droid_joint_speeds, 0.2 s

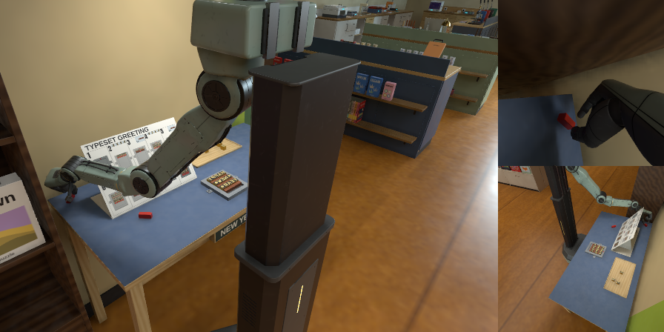R joints -17 34 52 -20 -35 -18, 829 174 47, 39 -39 -83, 80 59 10, 11, tips 20 35 148, 21 77 150, 7 52 90, -14 48 80. Torso joints 721. Base. Camera -408 494 835, 55 -65 -51, -75 -67 4

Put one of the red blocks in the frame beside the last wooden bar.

[-0.03, 0.02, -0.11, -0.09, 0.07, 0.11, 0.91, 0.000, 0.000, 0.000, 0.000, 0.000, 0.000, 0.000, 0.000, 0.000, 0.000, 0.000, 0.000, 0.000, 0.000, 0.000, 0.00]
